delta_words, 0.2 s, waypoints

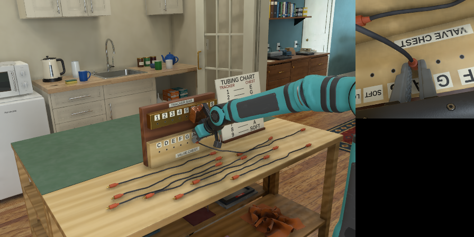R 60 492 1250, -44 67 60, -80 0 -59, 11. Base. Camera 568, -1 30 95, 100 4 0

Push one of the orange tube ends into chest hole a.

R away 1 tipaway 0 open 15 B500500500
